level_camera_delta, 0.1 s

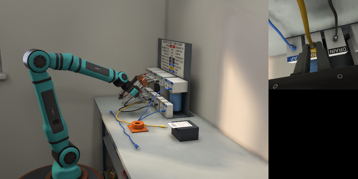R 64 523 1830, 69 70 16, -24 1 97, 13. Camera 623, 0 24 97, 100 0 0

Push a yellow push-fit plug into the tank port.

R550537502500498499487
